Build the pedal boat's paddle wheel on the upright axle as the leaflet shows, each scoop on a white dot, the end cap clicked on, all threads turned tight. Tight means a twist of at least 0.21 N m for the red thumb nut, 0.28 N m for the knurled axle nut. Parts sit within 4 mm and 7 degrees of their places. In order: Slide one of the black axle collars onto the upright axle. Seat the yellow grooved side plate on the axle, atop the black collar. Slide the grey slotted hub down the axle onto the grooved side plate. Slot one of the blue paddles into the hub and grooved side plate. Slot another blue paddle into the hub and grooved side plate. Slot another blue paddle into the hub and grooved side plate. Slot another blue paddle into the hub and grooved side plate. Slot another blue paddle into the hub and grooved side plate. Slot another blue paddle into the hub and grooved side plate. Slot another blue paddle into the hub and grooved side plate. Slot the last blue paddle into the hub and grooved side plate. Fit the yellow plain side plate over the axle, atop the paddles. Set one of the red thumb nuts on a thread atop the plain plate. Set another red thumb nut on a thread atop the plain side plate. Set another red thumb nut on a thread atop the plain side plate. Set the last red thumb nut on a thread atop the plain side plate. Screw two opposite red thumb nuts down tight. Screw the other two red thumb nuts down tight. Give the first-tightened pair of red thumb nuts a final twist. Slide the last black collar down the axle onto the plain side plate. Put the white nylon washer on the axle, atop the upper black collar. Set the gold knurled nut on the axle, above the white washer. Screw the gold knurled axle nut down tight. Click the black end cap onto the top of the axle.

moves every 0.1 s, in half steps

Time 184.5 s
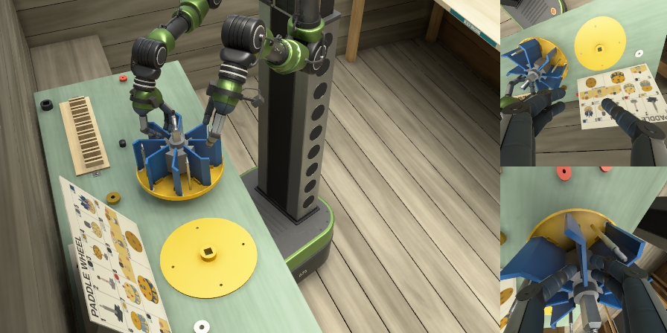C545 R432767549528596494567485573019t500482646i512518647m488518647e460707645 L474710484465594500500500400052t500535645i512466646m488466647e532707560

R483452517498510501500 L495568485500504496500
R464430537496520502500 L494602478500506496500
R448422553495528503500 L493618475499506494500i500499500
R432418567495536503500 L494626474499506494500
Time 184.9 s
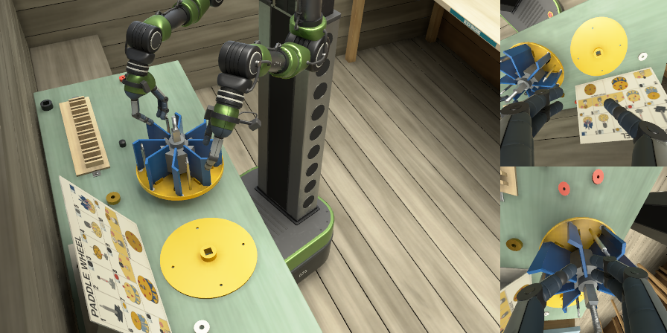C545 R426757554527596489575487565019t500482646i512518647m488518647e462707648 L473726480469595501497501400059t500539645i512462647m488462647e534707563

R425418575493542503500 L494630472499506494500
R419420578493544503500 L493630470497506495500
R419420578493544503500 L493630470497506495500
R419420578495544504500 L493630470497506495500
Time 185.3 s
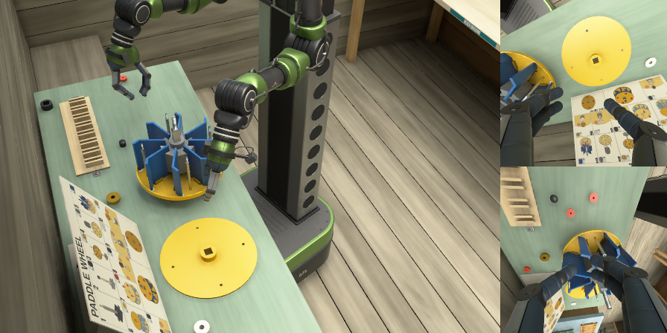C545 R412743567521595478589490545019t500482646i512518647m488518647e467707653 L472748475472596502493501400060t500539645i512462647m488462647e534707563

R420420580495544504500 L493630470497506495500
R420420580495544504500 L493630470497506493500
R420420580494544505500 L494630472497508493500
R420420580494544507500 L494630472497508493500
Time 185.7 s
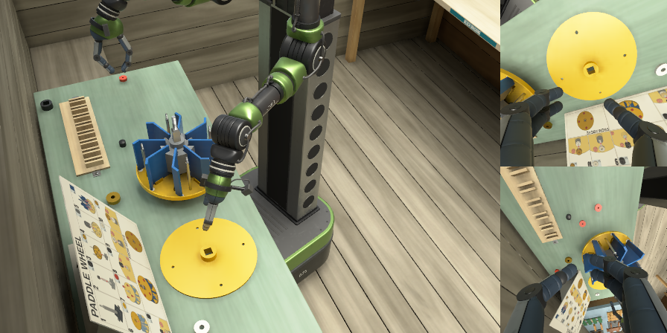C545 R398730579513595471597494522019t500482646i512518647m488518647e470706652 L470770470476597503489500401060t500539645i512462647m488462647e531707559

R420420580497544508500 L494628472499506494500
R420420580497544508500 L493620477498504496500
R421420577497544508500 L496608482498504496500
R424424573496542506500 L498574492
